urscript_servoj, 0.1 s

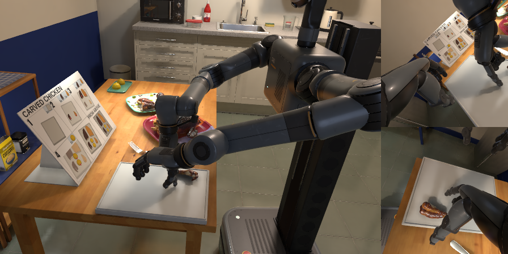R joints 70 4 -65 70 71 -81 16, 481 184 810, -37 -32 -87, 39 80 -46, 75, tips 17 -13 122, 30 113 120, 6 43 74, -13 41 66. L joints 35 108 -58 123 80 -8 14, 551 351 895, 25 -12 -96, -86 43 -28, 55, tips 17 -11 124, 27 -82 125, 6 -83 125, -16 -83 121. Torso joints 581. Base. Camera 501 995 1411, -6 -88 -48, -100 4 5
servoj([1.2136, 0.0635, -1.1296, 1.2287, 1.2381, -1.4146, 0.2824]) # right
rq_move(57) # right
set_thumb([0.017, -0.013, 0.122]) # right
set_index([0.030, 0.113, 0.120]) # right
set_middle([0.006, 0.043, 0.074]) # right
set_ring([-0.013, 0.041, 0.066]) # right
servoj([0.6118, 1.8782, -1.0199, 2.1507, 1.3944, -0.1451, 0.2396]) # left
rq_move(109) # left
set_thumb([0.017, -0.011, 0.124]) # left
set_index([0.027, -0.082, 0.125]) # left
set_middle([0.006, -0.083, 0.125]) # left
set_ring([-0.016, -0.083, 0.121]) # left
set_torso([0.581])
set_base([0.000, 0.000, 0.0000])

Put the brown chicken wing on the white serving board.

servoj([1.2320, 0.1025, -1.0929, 1.2864, 1.2541, -1.4590, 0.2886]) # right
rq_move(63) # right
set_thumb([0.017, -0.012, 0.122]) # right
set_index([0.029, 0.107, 0.123]) # right
set_middle([0.006, 0.044, 0.074]) # right
servoj([0.6089, 1.8760, -1.0183, 2.1519, 1.3725, -0.1454, 0.2593]) # left
rq_move(110) # left
set_thumb([0.017, -0.010, 0.124]) # left
set_index([0.027, -0.083, 0.125]) # left
set_ring([-0.016, -0.082, 0.121]) # left
set_base([0.000, 0.000, 0.0001])
